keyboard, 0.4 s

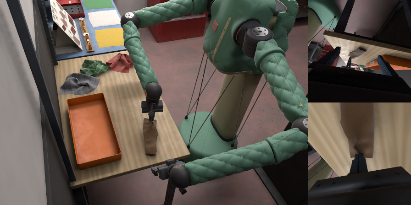R 44 1129 971, 0 100 0, -99 0 -14, 2. L 108 1073 639, -20 74 64, -95 0 -30, 110. Base. Camera 2011, 4 72 70, 100 -5 0

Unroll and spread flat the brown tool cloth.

R> a7 r20 l2 x2
